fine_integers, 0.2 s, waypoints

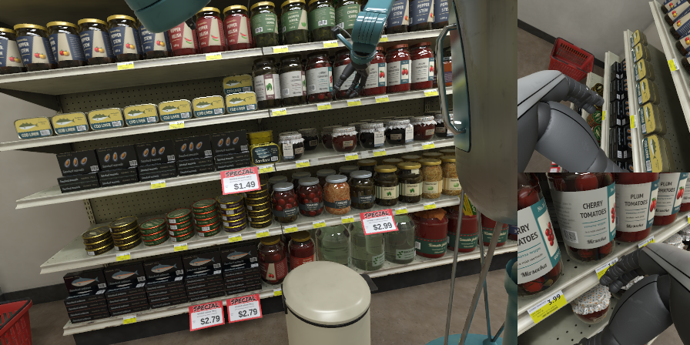R 465 -334 907, 67 -12 -73, -23 -97 -6, 77, tips 15 1 124, 21 92 126, 4 93 125. L 594 78 1112, 68 -66 -32, -52 -74 42, 96, tips 15 12 123, 21 -106 124, 4 -106 125. Camera 158 509 872, 63 -74 -23, -78 -62 -12
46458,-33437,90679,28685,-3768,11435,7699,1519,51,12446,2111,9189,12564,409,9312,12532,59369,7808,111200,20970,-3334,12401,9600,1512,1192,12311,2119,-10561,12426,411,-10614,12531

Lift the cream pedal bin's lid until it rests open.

45312,-34620,89313,29959,-6365,10903,6676,1519,1151,12546,2110,8589,12664,407,8862,12534,59373,7812,111198,20970,-3330,12402,9600,1512,1192,12311,2119,-10561,12426,411,-10614,12531
